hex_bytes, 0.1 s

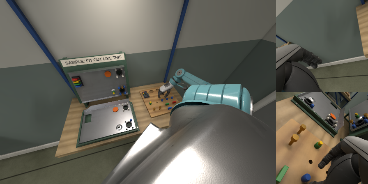R 201 568 494, 0 100 0, -99 0 -14, 19, tips 15 23 125, 15 71 125, 7 43 74. L -447 379 -98, 0 100 0, 76 0 -65, 96, tips 15 12 123, 21 -106 124, 4 -106 125. Base. Head -50 46. Camera 633, 0 72 69, 100 0 0

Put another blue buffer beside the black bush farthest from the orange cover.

800800800800800800CC5800800800800800800800800800800800800800800800000800800800800800800800800800800800800800800
